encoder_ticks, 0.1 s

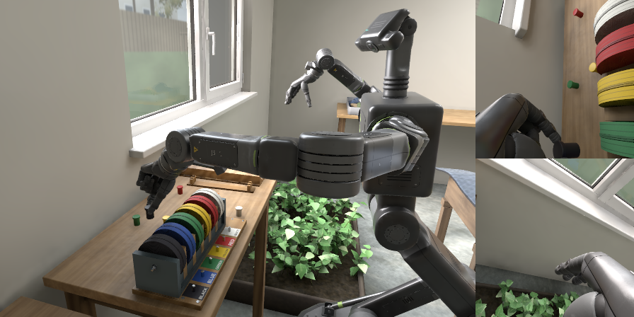R joints 116 98 -73 123 -99 99 -136, 330 -470 305, 0 0 -100, 91 -42 0, 96, tips 15 -12 123, 21 106 124, 4 106 125, -13 107 122, -28 104 102. L joints 112 65 -111 90 94 -40 -36, 591 376 164, 36 29 -89, -62 78 0, 10, tips 15 -29 124, 16 -62 125, 7 -45 63, -10 -43 56, -22 -41 51. Torso joints 254. Base. Camera 191 988 534, 26 -91 -33, -96 -28 1
3365,3158,1220,3442,917,3177,502,96,15,-12,123,21,106,124,4,106,125,-13,107,122,-28,104,102,3318,2786,781,3071,3116,1595,1643,10,15,-29,124,16,-62,125,7,-45,63,-10,-43,56,-22,-41,51,254,0,0,2048

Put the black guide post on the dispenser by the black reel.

3365,3158,1220,3442,917,3176,502,96,15,-12,123,21,106,124,4,106,125,-13,107,122,-28,104,102,3326,2882,842,3093,3274,1501,1383,0,16,-43,120,18,-49,121,7,-45,63,-10,-43,56,-21,-41,51,254,0,0,2048
